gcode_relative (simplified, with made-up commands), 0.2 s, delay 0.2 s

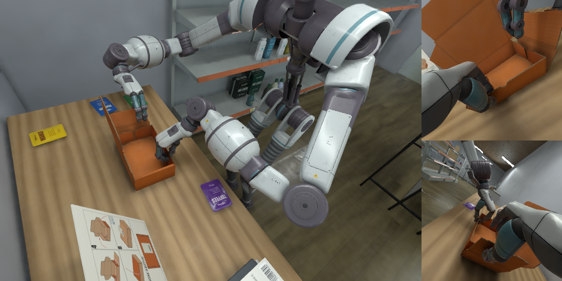R 595 -212 916, 3 40 -91, 4 91 40, 67, tips 22 15 154, 30 102 154, 6 103 155. L 556 -23 835, 2 0 -100, -100 6 -2, 0, tips 21 -49 152, 28 -67 154, 5 -66 153. Base. Camera 804 499 1562, -45 -51 -73, -83 54 14

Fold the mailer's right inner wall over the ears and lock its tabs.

T1 G91 G1 X-7.7 Y-47.1 Z1.2 A-2.4 B0.1 C0.0 S67.3
T1 M100 (thumb) -0.8 -1.0 0.0
